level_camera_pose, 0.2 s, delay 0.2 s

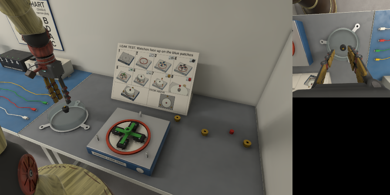R -385 480 625, 1 100 -1, -92 2 38, 48. Base. Camera 1393, -2 61 79, 100 3 0
R404620406501600499408502538048 B500500500

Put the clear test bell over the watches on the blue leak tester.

R402624407500600500407500537048
